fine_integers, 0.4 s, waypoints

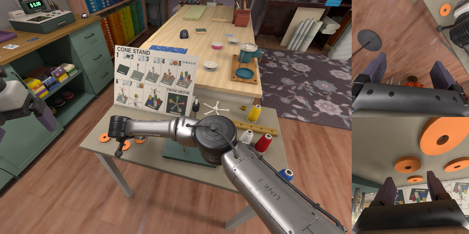R 693 -17 44, 43 -31 -85, 59 81 0, 66. L 556 217 334, 0 0 -100, 0 -100 0, 94. Base. Head -20 47. Camera 235 -27 606, 64 -23 -73, -34 -94 0
69264,-1688,4350,8075,24727,-2303,6582,55648,21695,33441,-31415,-1,5,9400,0,0,0,-3505,8194

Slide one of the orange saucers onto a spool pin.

69209,-1744,2103,8077,24766,-2306,6582,55629,21707,33462,-31414,0,6,9400,18,-13,2,-3475,8204
